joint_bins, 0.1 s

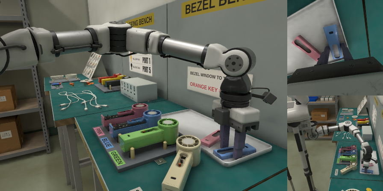R joints -2 96 102 89 84 78 -55, 660 -374 19, 0 0 -100, -52 -85 0, 39. Torso joints 603. Base. Camera 182 -522 290, 70 66 -26, 68 -73 -4

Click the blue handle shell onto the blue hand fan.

128 128 128 128 128 128 128 50 128 128 128 128
